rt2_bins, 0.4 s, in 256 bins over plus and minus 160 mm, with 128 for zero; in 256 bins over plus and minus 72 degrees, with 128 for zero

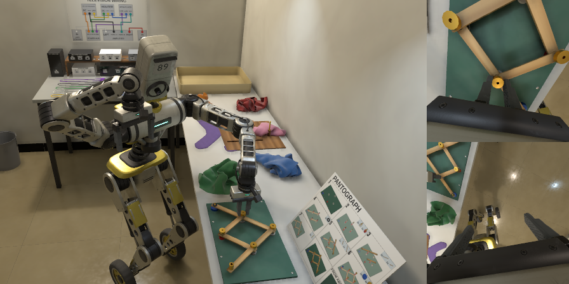R 331 -269 421, 0 0 -100, 0 -100 0, 110. L 544 68 57, 0 0 -100, -54 -84 0, 24. Base. Camera 1165 -800 999, -59 63 -51, 71 70 5

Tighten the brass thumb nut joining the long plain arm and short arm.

0 128 128 128 128 128 128 0 128 128 131 128 128 149 165 128 128 128
